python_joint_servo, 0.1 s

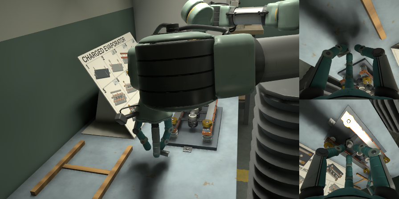R joints 87 30 -80 123 -130 122 128, 392 -98 965, -1 1 -100, -22 97 1, 24, tips 0 -20 146, 17 10 147, -18 10 146. L joints 95 40 -104 112 -119 94 33, 461 181 900, 0 0 -100, 99 -17 0, 19, tips 0 24 146, 15 -7 150, -11 -5 146. Torso joints 350. Base. Camera 272 738 1289, 31 -87 -39, -95 -30 -8
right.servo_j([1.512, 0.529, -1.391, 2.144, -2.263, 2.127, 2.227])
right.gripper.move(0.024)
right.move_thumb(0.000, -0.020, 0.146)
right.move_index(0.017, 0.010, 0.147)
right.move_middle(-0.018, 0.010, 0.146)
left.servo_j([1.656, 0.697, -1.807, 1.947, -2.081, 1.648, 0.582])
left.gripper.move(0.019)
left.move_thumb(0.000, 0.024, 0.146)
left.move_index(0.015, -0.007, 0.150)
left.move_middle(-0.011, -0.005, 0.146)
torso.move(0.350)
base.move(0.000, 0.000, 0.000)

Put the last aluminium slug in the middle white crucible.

right.gripper.move(0.023)
right.move_thumb(0.000, -0.019, 0.146)
right.move_middle(-0.017, 0.010, 0.147)
left.servo_j([1.705, 0.700, -1.791, 1.948, -2.045, 1.689, 0.555])
left.gripper.move(0.004)
left.move_thumb(0.000, 0.023, 0.146)
left.move_index(0.011, -0.007, 0.148)
left.move_middle(-0.008, -0.005, 0.145)
